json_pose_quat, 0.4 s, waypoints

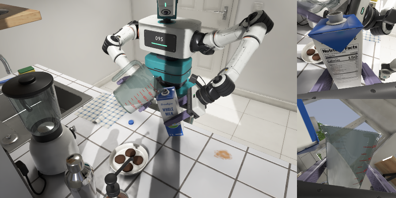R 645 194 288, 82 36 44, -2 -75 66, 108. L 506 267 129, 23 -69 -69, -89 -44 14, 66. Camera 1109 589 693, -67 -47 -57, -56 83 -2
{"right": {"position": [0.645, 0.194, 0.288], "rotation": [0.172, 0.430, 0.308, 0.831], "gripper": 0.108}, "left": {"position": [0.506, 0.267, 0.129], "rotation": [0.263, 0.793, -0.462, 0.297], "gripper": 0.066}}

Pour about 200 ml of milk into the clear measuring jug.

{"right": {"position": [0.644, 0.193, 0.293], "rotation": [0.178, 0.420, 0.311, 0.834], "gripper": 0.102}, "left": {"position": [0.505, 0.267, 0.131], "gripper": 0.061}}
